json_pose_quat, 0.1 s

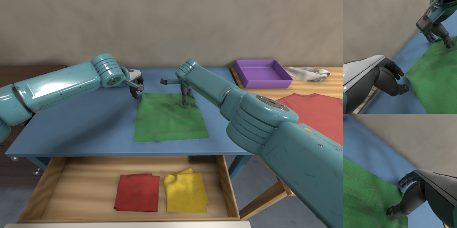R 742 -67 796, 4 0 -100, 97 -25 4, 75, tips 15 2 124, 21 92 126, 4 92 126. L 690 135 856, 14 -3 -99, -98 17 -14, 26, tips 15 -26 125, 21 -68 125, 4 -67 125. Base. Head 0 47. Camera 185 0 1271, 68 0 -73, 0 -100 0
{"right": {"position": [0.742, -0.067, 0.796], "rotation": [0.013, 0.791, 0.611, 0.015], "gripper": 0.075, "thumb": [0.015, 0.002, 0.124], "index": [0.021, 0.092, 0.126], "middle": [0.004, 0.092, 0.126]}, "left": {"position": [0.690, 0.135, 0.856], "rotation": [0.044, -0.643, 0.763, -0.054], "gripper": 0.026, "thumb": [0.015, -0.026, 0.125], "index": [0.021, -0.068, 0.125], "middle": [0.004, -0.067, 0.125]}, "base": [0.000, 0.000, 0.000], "head": [0.002, 0.821]}

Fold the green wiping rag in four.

{"right": {"position": [0.738, -0.070, 0.802], "rotation": [0.019, 0.783, 0.622, 0.016], "gripper": 0.053, "thumb": [0.015, 0.015, 0.124], "index": [0.021, 0.082, 0.126], "middle": [0.004, 0.080, 0.126]}, "left": {"position": [0.687, 0.135, 0.856], "rotation": [0.040, -0.650, 0.757, -0.050], "gripper": 0.043, "thumb": [0.015, -0.017, 0.125], "index": [0.021, -0.076, 0.125], "middle": [0.004, -0.076, 0.125]}}
